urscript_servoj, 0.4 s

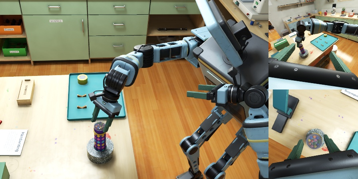R joints 123 12 -75 53 70 -82 -154, 734 -98 198, 40 9 -91, 24 -97 1, 64. L joints 99 39 -21 133 -96 76 2, 432 95 409, 47 -82 -32, -86 -36 -35, 110. Torso joints 353. Camera 1092 644 1091, -44 -63 -65, -85 52 6
servoj([2.1380, 0.2014, -1.3032, 0.9295, 1.2283, -1.4326, -2.6831]) # right
rq_move(106) # right
servoj([1.7265, 0.6860, -0.3748, 2.3186, -1.6792, 1.3227, 0.0294]) # left
rq_move(0) # left
set_torso([0.353])

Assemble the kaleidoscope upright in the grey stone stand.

servoj([2.1460, 0.2043, -1.2988, 0.9356, 1.2311, -1.4432, -2.6807]) # right
rq_move(84) # right
